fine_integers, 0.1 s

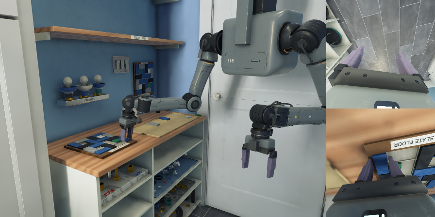R 461 -466 30, 6 -14 -99, 92 38 0, 45. L 268 218 55, 9 5 -99, 2 100 5, 94. Base. Camera 1032 674 465, -57 -79 -21, -81 59 0
46117,-46599,2972,16742,25024,-1312,4485,26751,21837,5541,338,30525,741,9400,0,0,0

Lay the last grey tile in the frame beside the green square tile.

46047,-46609,3772,16739,25024,-1323,4486,26750,21838,5543,339,30526,741,9400,0,1,0
